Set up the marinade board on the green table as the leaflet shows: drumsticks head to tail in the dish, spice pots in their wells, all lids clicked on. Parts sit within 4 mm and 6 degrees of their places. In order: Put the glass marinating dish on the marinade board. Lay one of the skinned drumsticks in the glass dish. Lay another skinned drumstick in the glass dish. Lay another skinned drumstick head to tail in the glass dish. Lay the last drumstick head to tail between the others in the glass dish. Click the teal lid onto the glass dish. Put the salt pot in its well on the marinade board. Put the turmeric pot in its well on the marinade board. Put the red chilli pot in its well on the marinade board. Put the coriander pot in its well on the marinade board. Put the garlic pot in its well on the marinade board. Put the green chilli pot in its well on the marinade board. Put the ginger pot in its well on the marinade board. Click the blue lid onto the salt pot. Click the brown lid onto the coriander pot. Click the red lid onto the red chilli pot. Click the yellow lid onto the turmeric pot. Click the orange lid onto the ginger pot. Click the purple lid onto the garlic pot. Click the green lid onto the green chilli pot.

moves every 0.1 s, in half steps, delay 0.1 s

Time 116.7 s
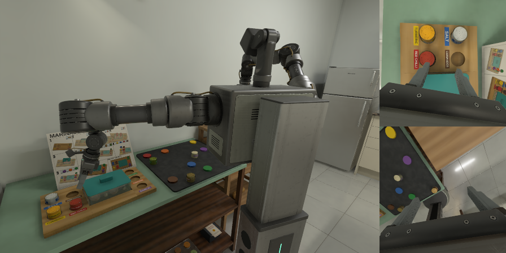C517 R596562579500600500595500531110e641484536 L379633441461590482456499590060e414543398

L504502620500498498500
L506502621500498498500e494510620
L511502620500498498500e501492626
L524502617501496496500e508480623
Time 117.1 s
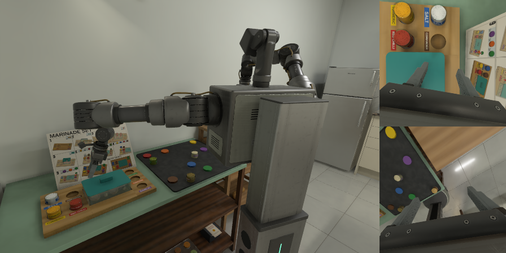C517 R596562579500600500595500531110e641484536 L380633464463591482455500589066e411548420

L546504610503496497500e514476614
L568506594503496497500e518472605
Re502500500 L589506577503496497500e521468591
Re500500500 L603506559503496495500e522468579
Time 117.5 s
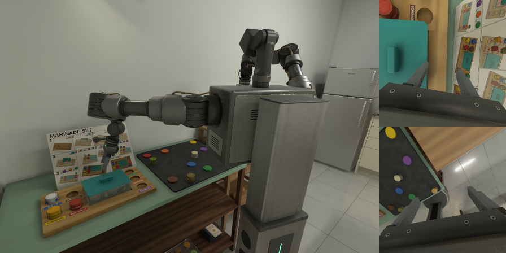C517 R596562579500600500595500531110e641484536 L389634484466592482453500588066e413543442

L611506543503496495500e521478560
Re500500500 L616506532503496495500e521484557
Re500500500 L619508520501494494500e522488555
L620508514501496494500e526490555
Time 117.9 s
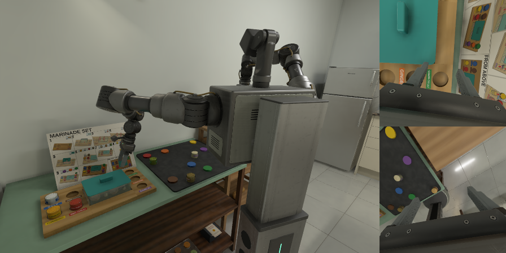C517 R596562579500600500595500531110e641484536 L410636493469594483450499587066e417538455

L621508508501496494500e529486558
L625506503503496495500e528490554
L624504499503494495500e530496554
L625508495501496494500e535498560
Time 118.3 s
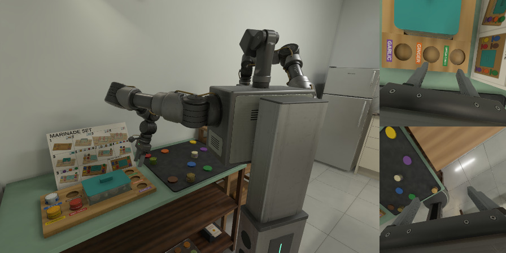C517 R596562579500600500595500531110e641484536 L433637494472595484448499585066e422536466

L621508494501496494500e545490568
L622506490501496494500e551496570
L622506488503496495500e552508566
L621506486503496495500e555514564
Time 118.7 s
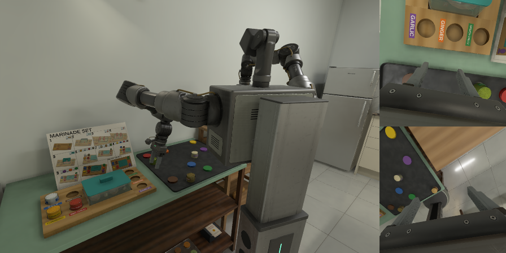C517 R596562579500600500595500531110e641484536 L457638493475596484445500584066e431535479

L621506484501496494500
L621506484501496494500e579506574
L622508482501496494500e595504576
L619506483503496497500e600506573
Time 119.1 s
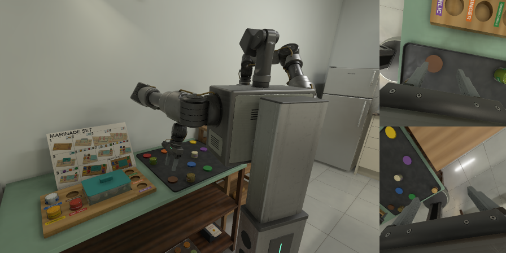C517 R596562579500600500595500531110e641484536 L480639490479597486443500582066e443538493

L618504481503496497500e602514565
L609502483501496496500
L588506484501496496500
L558506489
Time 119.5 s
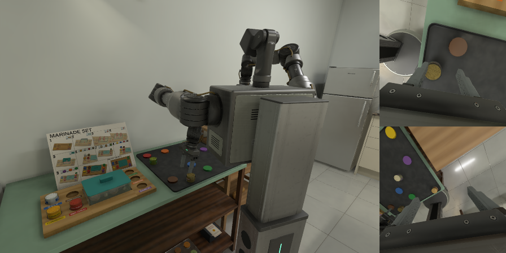C517 R596562579500600500595500531110e641484536 L501640487481597487441500581066e463540506

hold
L507500497500500498500
hold
hold
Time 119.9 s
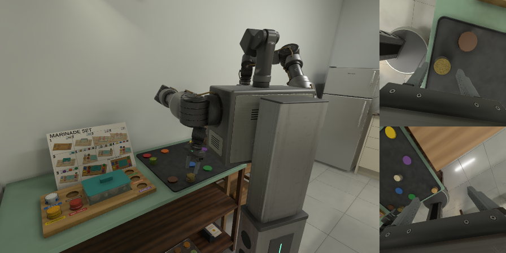C517 R596562579500600500595500531110e641484536 L506641486482597487440500580066e470542509

L498518501
L498536501
L498548500
L498544500
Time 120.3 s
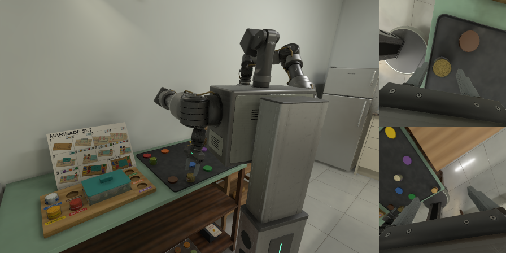C517 R596562579500600500595500531110e641484536 L506645486482598487440500580066e469545508

L498538500
L500530500
hold
L500506500
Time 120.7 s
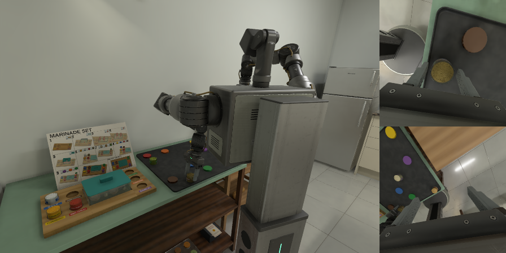C517 R596562579500600500595500531110e641484536 L506652486482598487440500580066e469552508

hold
L500500500500500500471
hold
hold
hold
